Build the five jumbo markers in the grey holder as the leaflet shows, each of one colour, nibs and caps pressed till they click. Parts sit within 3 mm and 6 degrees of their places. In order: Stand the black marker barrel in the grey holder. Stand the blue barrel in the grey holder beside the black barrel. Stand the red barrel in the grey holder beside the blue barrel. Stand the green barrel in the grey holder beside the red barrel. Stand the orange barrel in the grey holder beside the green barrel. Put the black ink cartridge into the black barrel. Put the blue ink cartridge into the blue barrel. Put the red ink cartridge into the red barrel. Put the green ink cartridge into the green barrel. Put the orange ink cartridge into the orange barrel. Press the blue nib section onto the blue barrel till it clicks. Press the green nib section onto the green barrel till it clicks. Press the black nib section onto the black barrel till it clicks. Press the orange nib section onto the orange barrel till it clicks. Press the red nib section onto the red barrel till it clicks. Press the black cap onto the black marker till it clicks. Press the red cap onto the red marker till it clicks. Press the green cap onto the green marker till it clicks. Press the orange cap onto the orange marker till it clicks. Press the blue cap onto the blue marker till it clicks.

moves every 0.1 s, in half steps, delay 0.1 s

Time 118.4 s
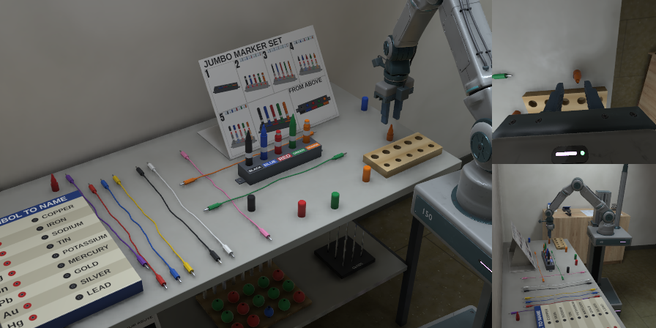C535 R605745656500600500584500554036e612619598

hold
hold
R500500500
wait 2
R503524501
R503550503
R503568503
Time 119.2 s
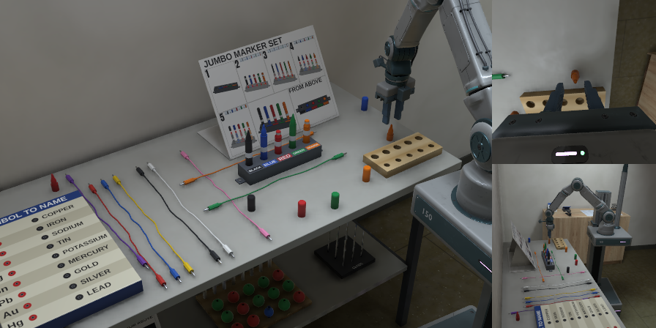C535 R606746656500600500584500554036e613620599

R501564502
R499548498
R500530500
R500514500
hold
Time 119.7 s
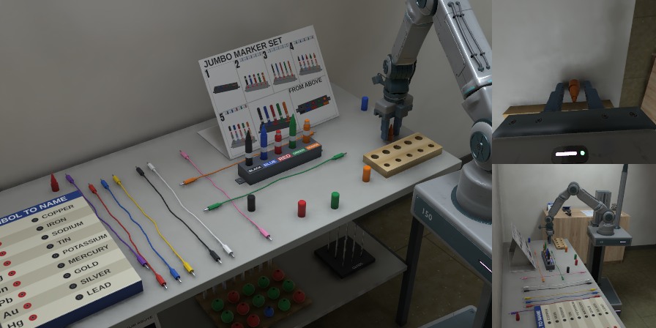C535 R606760657500600500584500554036e612629606

hold
R500500500500500500464
hold
hold
hold
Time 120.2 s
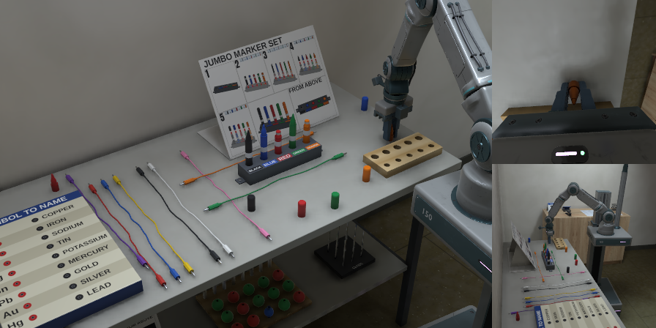C535 R606760657500600500584500554019e612630606

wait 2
R497470497
R489442496
R465420490
R439424482
R415436478
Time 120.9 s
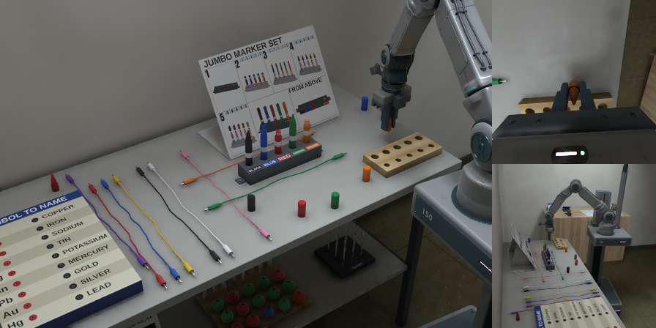C535 R602749655500600500584500554019e611623601

R404452474
R397464473
R393468473
R394470470
R394468472
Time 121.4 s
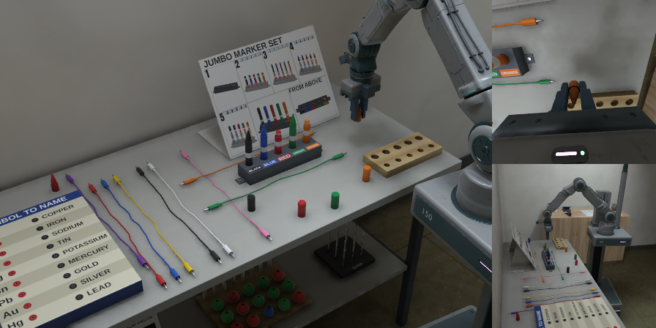C535 R576738649500600500584500554019e599618590

R394468472e461502472
R394468472e461506474
R396470471e460508475
R402474475500502500500e459512479
R425486480
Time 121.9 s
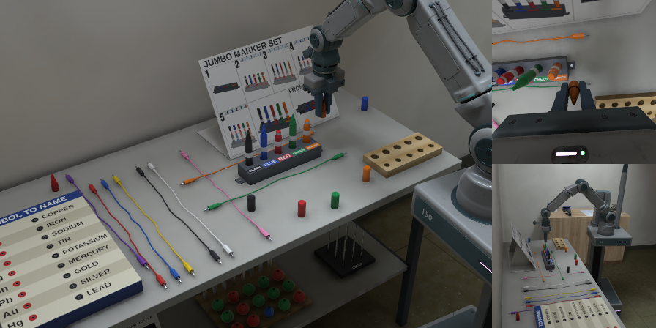C535 R550730642500600500584500554019e588618583

R452500487500500500500
R478504495
hold
hold
R502500499
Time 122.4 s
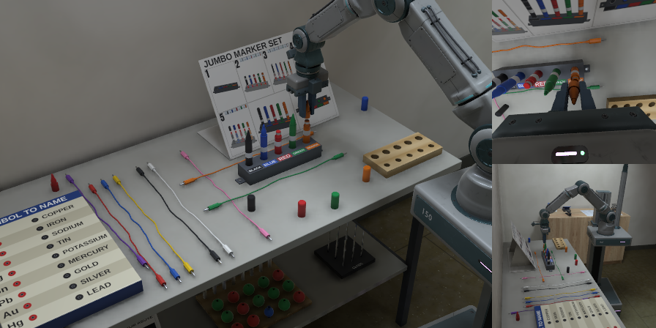C535 R541729641500600500585500553019e583621581

hold
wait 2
R501508502
R503516505
R502520504
R501518502
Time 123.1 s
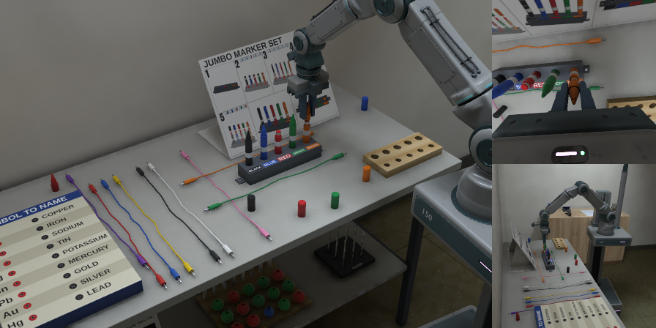C535 R541731641500600500585500553019e583622582

R500520500
R500524500
R500522500
R500516500
R502514499
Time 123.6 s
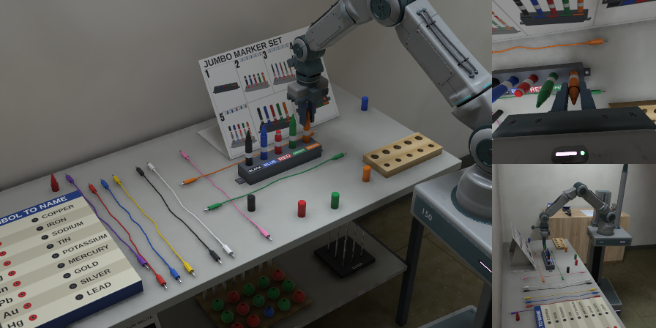C535 R541736641500600500584500553019e581624583

R500518500
R501520497
R500522500
hold
R502520499
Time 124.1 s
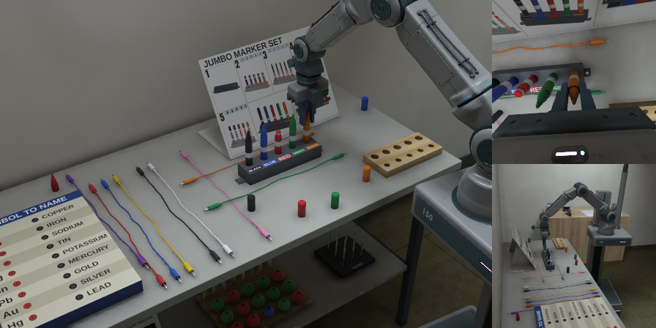C535 R541736641500600501584500554019e581625584

R501508497
R501494497
R501486497
R502482499
hold
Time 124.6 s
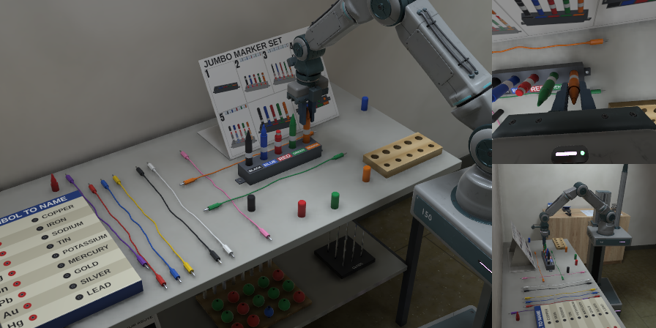C535 R541735641500600500585500553019e582624583

R500496500
hold
R500500500499500498500
hold
R502500499
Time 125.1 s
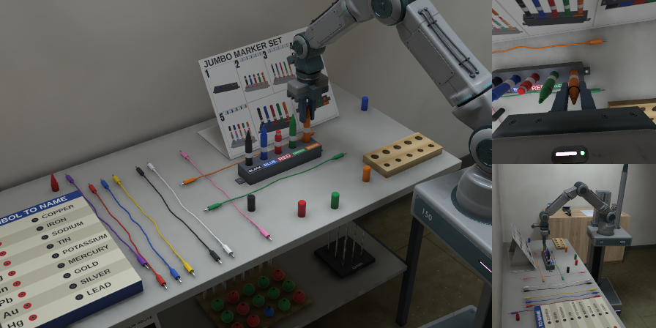C535 R541734641500600500585500553019e582623583

hold
R502500499
R502508499
R502516499500500500517
R500516500
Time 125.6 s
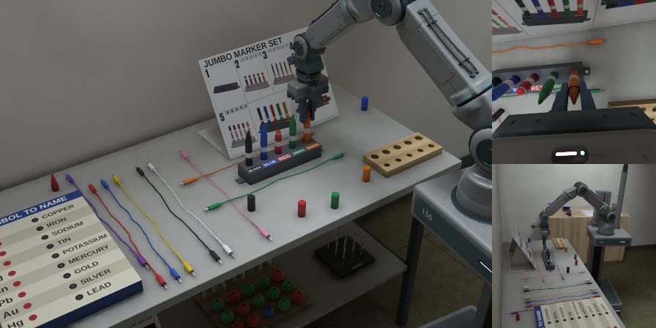C535 R541735641500600500585500553024e582623583

hold
hold
R499492498
R500464500
R500430500
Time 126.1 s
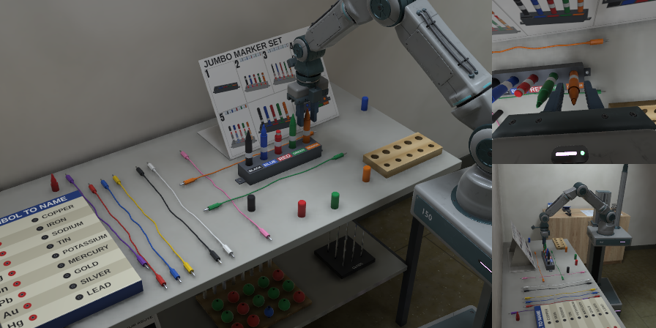C535 R541736641500600500585500553036e581624583

R500402500
R502394499
R500402500
R500422500
R500454500
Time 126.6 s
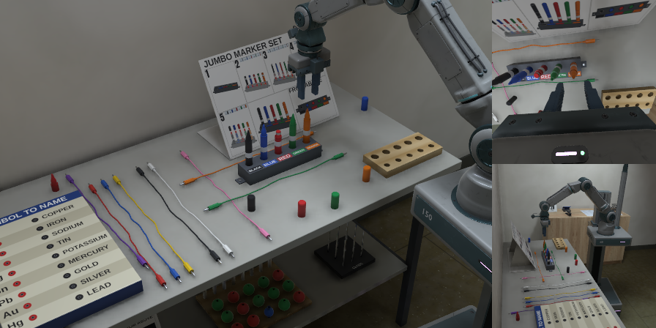C535 R541712641500600501585500553036e587615577

R500484500
hold
hold
hold
B502500501
B509500507
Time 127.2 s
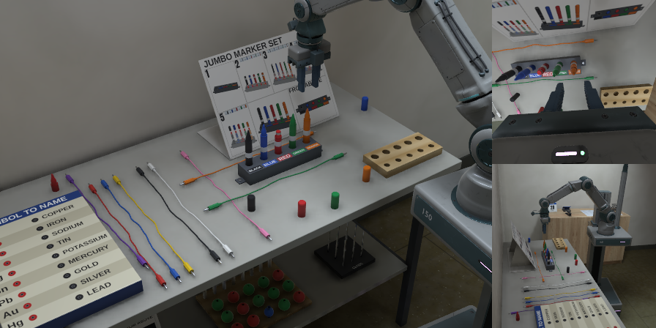C535 R541708641500600500585500553036e588613576

B519500516
B529501526
R496500495 B539501536
B548502543
B556503548
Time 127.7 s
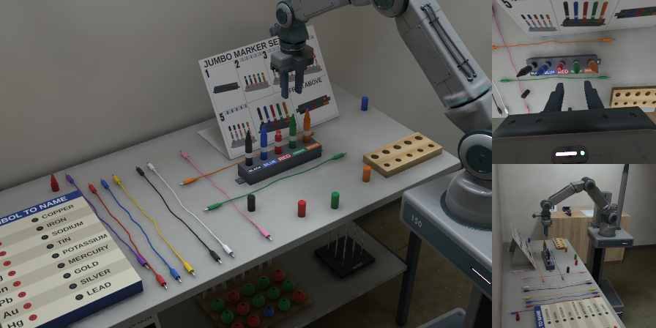C535 R526708630500600500581500558036e576613567

R497500497 B562503554
B567504557
B571504559
B574505562
B574505561
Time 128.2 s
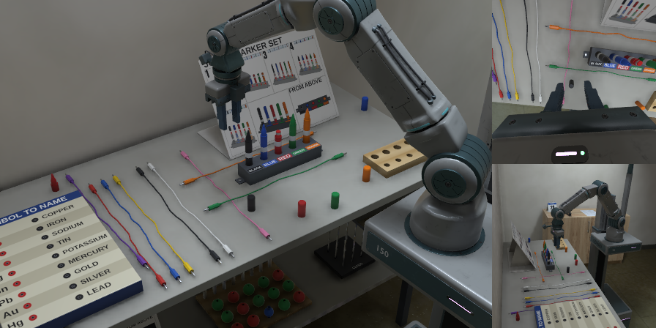C535 R483708589500600500569500572036e545613537

B573505561
B570504557
B567504553
B561503549
B555503544
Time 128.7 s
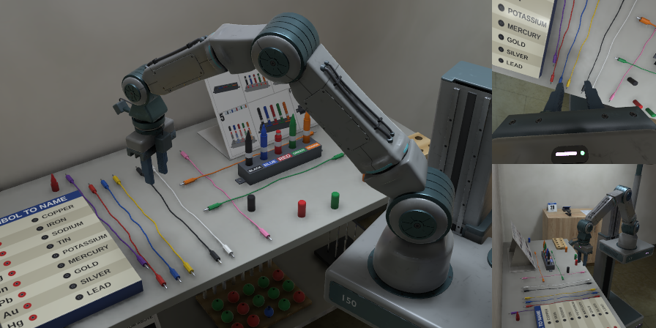C535 R445708534500600500552499585036e516613496

B547502537
B538502530
B528501522
R502500504 B518501513
R503500505
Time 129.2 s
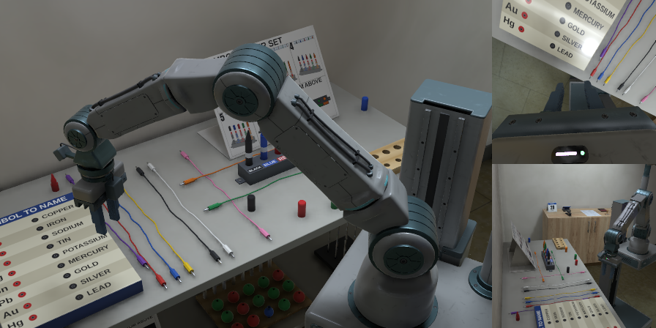C535 R427708496500600501541499591036e503613468

B502501499
B502501494
B505501488
B507501480
B509501473
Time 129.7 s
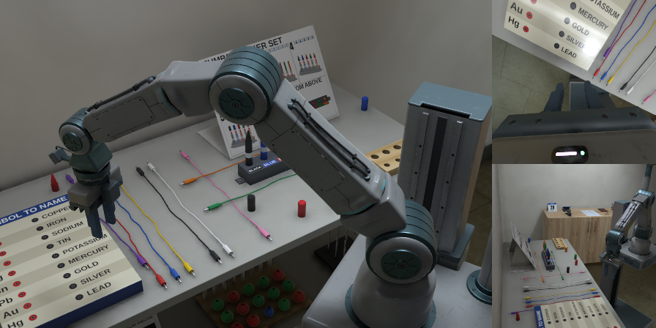C535 R426708496500600500542500591036e501613467

R502498504 B511500467
B513500461
B515500455
B517500449
B518500443
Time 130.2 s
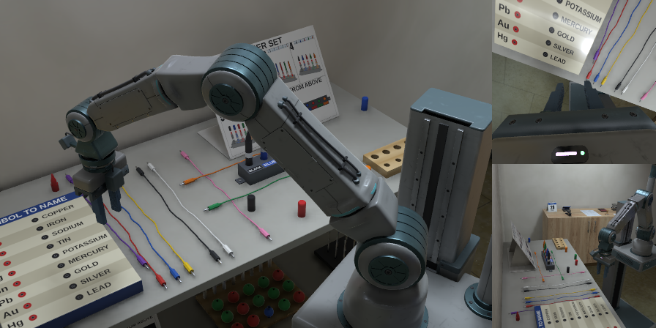C535 R427708507500600500551500586036e499613470

B520499437
R501500502 B522499432
B524499428
B525499423
B526498418
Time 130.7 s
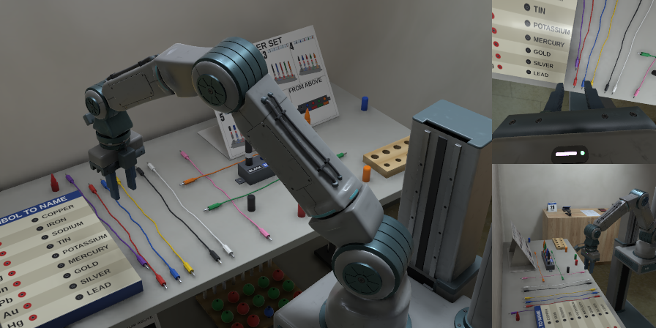C535 R433708528500600500568500574036e495613477

R501500502 B527498413
B528497411
B530497409
B531497407
B531497407
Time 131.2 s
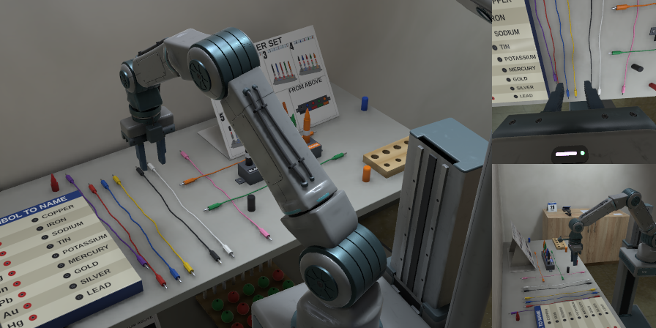C535 R447708554500600500585500552036e492613487

B531497405
B532496403
B533496403
B533496403
B533496406
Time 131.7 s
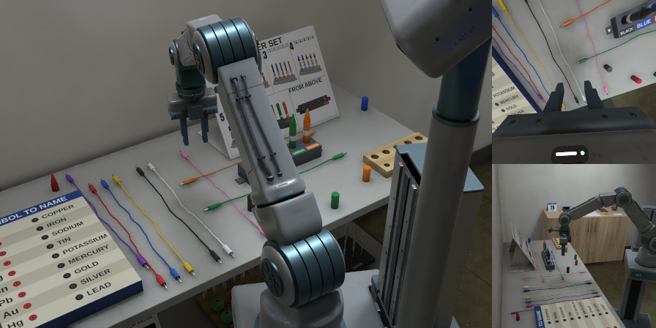C535 R471708577500600500598500522036e493613500

B532496406
B532496408
B532496410
B531496413
B530496415
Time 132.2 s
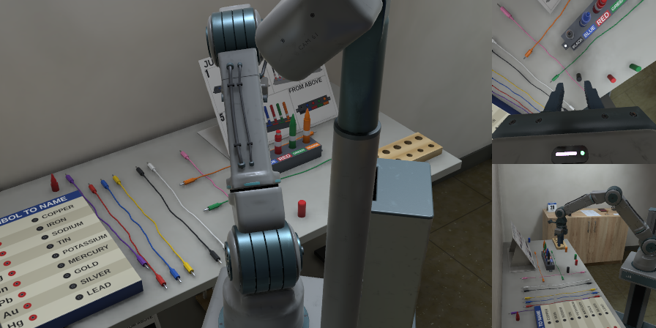C535 R502708592500600500599500489036e498613512

B529497418
B529497420
R498500501 B528497423
B527497424
B525497429
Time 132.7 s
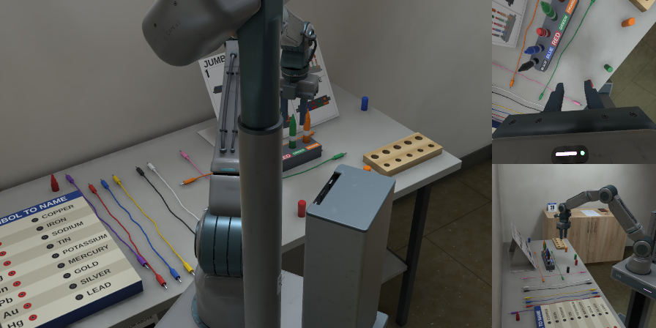C535 R532708596500600500592500460036e505613521

B523497434
B522497438
B521498442
R498500501 B519498446
B517498451
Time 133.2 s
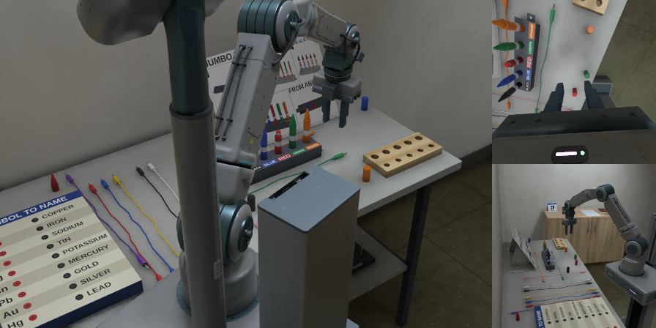C535 R557708593500600500580500440036e512613527

B515498455
B514498461
B512498467
B510498472
R498500501 B507498478
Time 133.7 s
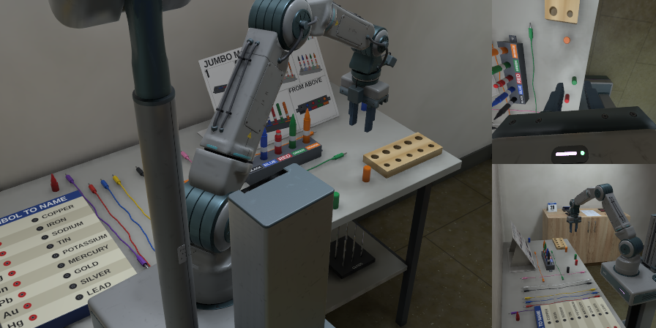C535 R572708588500600500570500428036e517613529

B505498483
B503498488
hold
hold
hold
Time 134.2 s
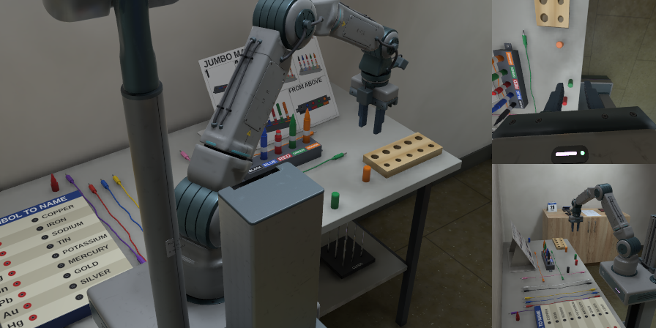C535 R577708586500600500566500425036e519613530

R465506501500494500500 B500500500
R427512503500486500500
R394516505500480500500
R387518504500478500500
R387520504500478500500
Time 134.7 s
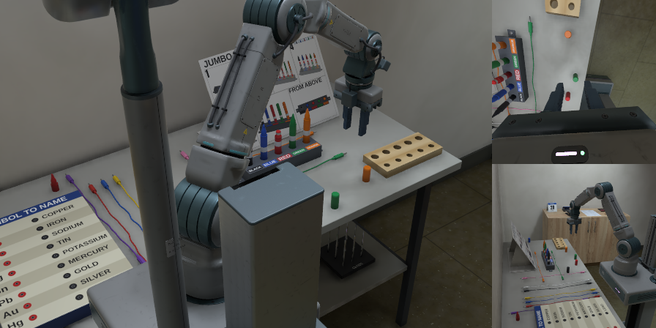C535 R564710587500600500572500430036e513609529

R385518505500478500500
R384518505500478500500
R384520503498478501500
R387520504498478501500
R385520505500478500500
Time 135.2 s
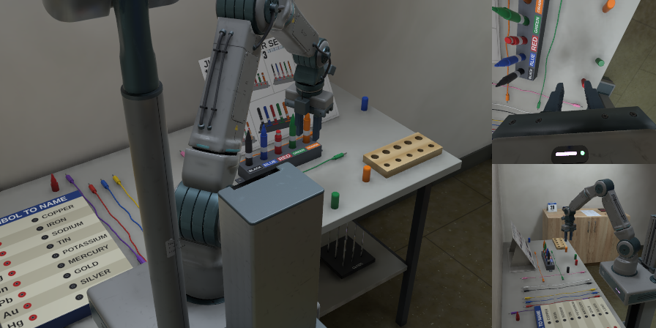C535 R535715589501600500584499445036e501604527

R385518505500478500500
R385518505500478500500
R386520506500478500500
R385520505501478502500
R385520505501478502500
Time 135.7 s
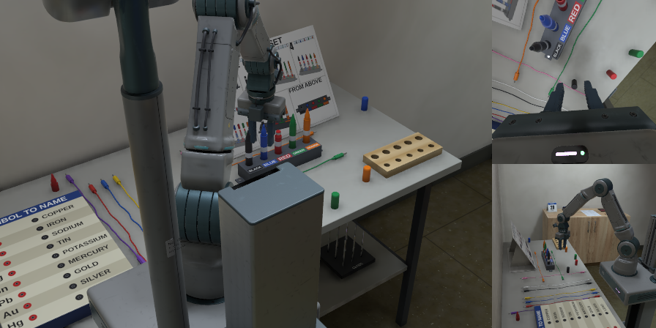C535 R506720591501600500593499463036e490602528

R385518505500478500500
R385520505500478500500
R385520505498478501500
R388520506498478501500
R386518506500478500500
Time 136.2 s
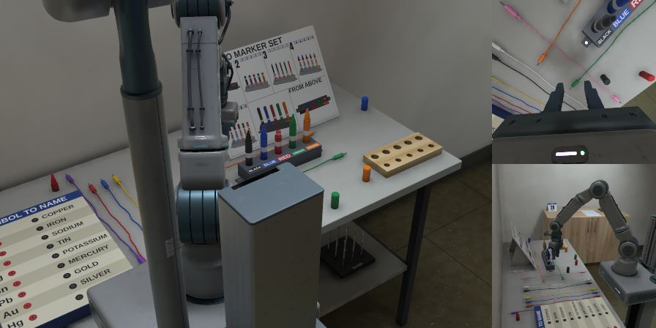C535 R477726593501600500598499481036e479604531

R385520505501478502500
R385518505501478502500
R386520506500478500500e455524521
R384520507500478500500
R385520505500478500500
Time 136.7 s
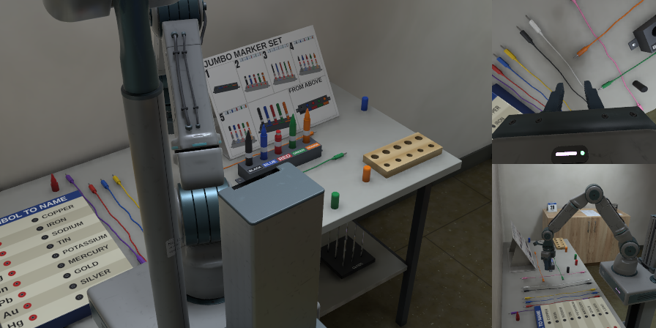C535 R448730595500600500600500501036e467609536

R387520504500478500500
R385520505501478502500
R384520507501478502500
R386518506501478502500
R385520505500478500500
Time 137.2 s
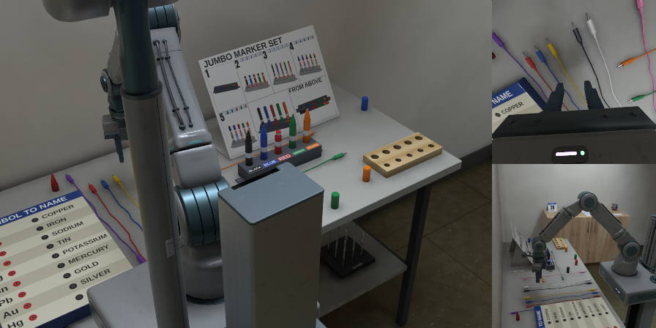C535 R416736597500600500598500522036e450620542

R385520505500478500500
R384520505500478500500
R386520506501478502500
R386520506501478502500
R388520506501478502500
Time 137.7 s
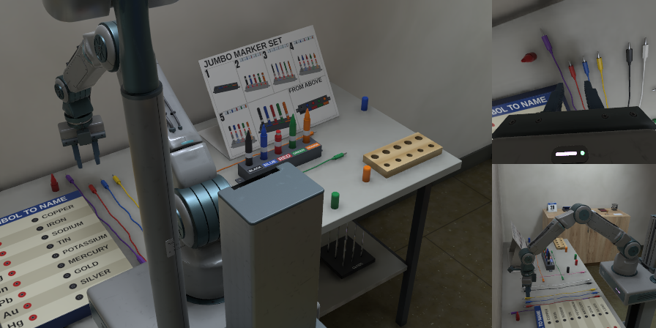C535 R390740599500600499592500539036e438632545

R392518506501478502500
R416514504502482499500
R442510503502490499500
R472504502501496502500
R490502502501498502500
